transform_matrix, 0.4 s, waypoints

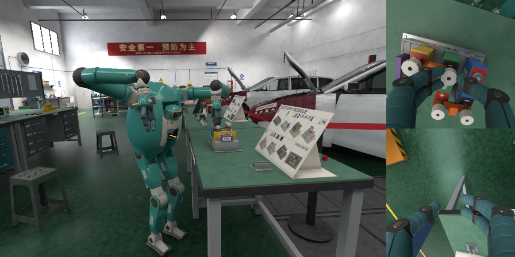R 395 -449 205, 28 -16 -95, -46 84 -28, 31, tips 0 -25 146, 12 24 147, -12 24 147. L 431 76 148, 0 0 -100, -79 62 0, 17, tips 0 17 145, 12 -17 146, -12 -18 146. Base. Camera 1101 -1073 378, -58 79 -19, 81 59 -3
right matrix: -0.840 -0.464 0.282 0.395 -0.518 0.841 -0.158 -0.449 -0.164 -0.278 -0.946 0.205; gripper: 0.031; thumb: 0.000 -0.025 0.146; index: 0.012 0.024 0.147; middle: -0.012 0.024 0.147
left matrix: -0.616 -0.788 -0.004 0.431 -0.788 0.616 -0.004 0.076 0.005 0.000 -1.000 0.148; gripper: 0.017; thumb: 0.000 0.017 0.145; index: 0.012 -0.017 0.146; middle: -0.012 -0.018 0.146
base: 0.000 0.000 0.000

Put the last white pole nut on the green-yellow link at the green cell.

right matrix: -0.840 -0.464 0.282 0.395 -0.518 0.841 -0.158 -0.449 -0.164 -0.279 -0.946 0.205
left matrix: -0.517 -0.856 -0.003 0.431 -0.856 0.517 -0.005 0.076 0.006 0.000 -1.000 0.150; gripper: 0.025; thumb: 0.000 0.022 0.145; index: 0.012 -0.020 0.146; middle: -0.012 -0.021 0.146
